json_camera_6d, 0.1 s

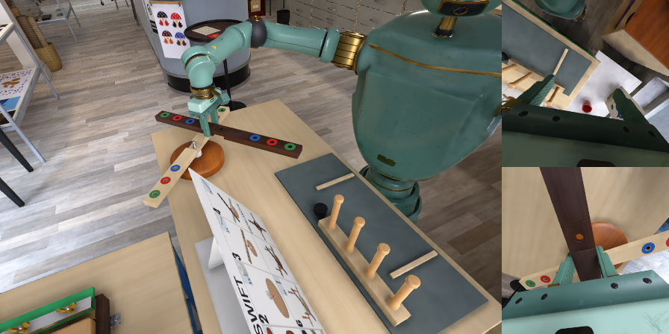R -127 -123 845, 6 73 69, -46 63 -63, 39. L 475 69 397, 5 73 69, 69 47 -55, 110. Base. Camera 625, -5 -73 -69
{"right": {"position": [-0.127, -0.123, 0.845], "rotation": [0.887, 0.273, -0.373, -0.458, 0.632, -0.626], "gripper": 0.039}, "left": {"position": [0.475, 0.069, 0.397], "rotation": [0.723, -0.502, 0.476, 0.689, 0.470, -0.551], "gripper": 0.110}, "base": [0.000, 0.000, 0.000]}

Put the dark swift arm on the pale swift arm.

{"right": {"position": [-0.179, -0.124, 0.862], "rotation": [0.914, 0.237, -0.330, -0.401, 0.647, -0.648], "gripper": 0.000}, "left": {"position": [0.475, 0.069, 0.397], "rotation": [0.723, -0.502, 0.476, 0.689, 0.470, -0.551], "gripper": 0.110}, "base": [0.000, 0.000, 0.000]}
